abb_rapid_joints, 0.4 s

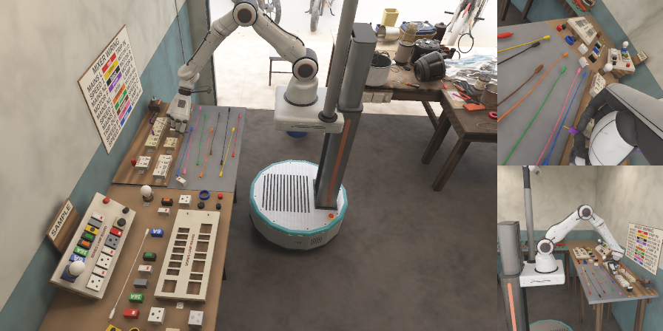R joints -1 43 99 -106 -49 53, 648 138 42, 20 -1 -98, 5 100 0, 0, tips 24 53 155, 27 77 157, 9 64 92, -14 59 83, -31 58 75. Torso joints 584. Base. Camera 201 1439 1132, 6 -70 -71, -100 -8 0
MoveAbsJ [-0.5,43.3,99.3,-105.7,-49.5,53.4], vmax, fine, tool0;
g_MoveTo 0.0;
Set_thumb [24.5,52.8,154.6];
Set_index [27.0,77.2,156.8];
Set_middle [8.8,63.6,92.2];
Set_ring [-13.9,58.8,83.1];
Set_little [-30.9,58.4,74.7];
Set_torso [583.8];
Set_base [0.0,0.0,0.0];

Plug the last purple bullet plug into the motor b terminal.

MoveAbsJ [-0.6,43.1,99.2,-106.1,-49.7,54.1], vmax, fine, tool0;
Set_thumb [25.4,59.2,151.8];
Set_index [28.0,70.2,153.9];
Set_middle [8.8,63.9,89.9];
Set_ring [-14.9,60.7,79.2];
Set_little [-30.7,58.8,73.4];
Set_base [-0.1,0.0,0.0];
